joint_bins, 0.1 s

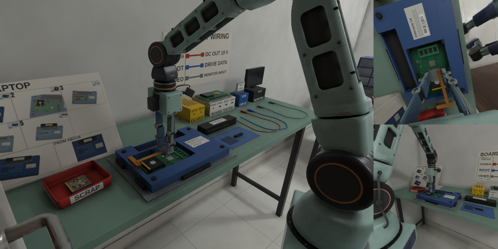R joints 20 20 12 104 -5 55 -76, 488 -83 77, 1 0 -100, -94 34 -1, 35. Torso joints 231. Base. Camera 122 442 440, 44 -80 -42, -87 -49 3

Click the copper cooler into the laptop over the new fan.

130 130 127 128 128 125 125 0 128 128 128 128
